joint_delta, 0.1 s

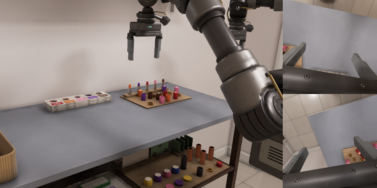R joints 141 16 -142 68 -84 56 122, 572 -311 263, 0 0 -100, 0 100 0, 110. L joints 140 2 -145 59 -84 67 124, 583 211 289, 0 0 -100, 0 100 0, 110. Torso joints 548. Base. Camera -252 869 460, 75 -59 -29, -60 -80 5

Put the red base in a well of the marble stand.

R500500500499500500500500 L500500499500501501498500
